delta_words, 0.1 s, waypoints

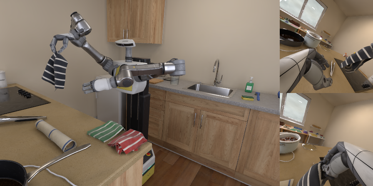R -504 67 1044, -23 93 -30, -92 -31 -25, 0, tips 18 45 132, 24 60 135, 7 60 134, -11 56 132. L -289 249 940, -73 38 57, 61 0 79, 34, tips 15 -26 134, 25 -76 135, 7 -76 135, -11 -76 131. Base. Camera 1400, 1 28 96, 100 -4 0

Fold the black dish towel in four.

R left 1 tipaway 0t500507497i499494498m500498499r500501500 L away 1 tipaway 0 open 1t500501500i500500500m500500500r500500500 B499500500
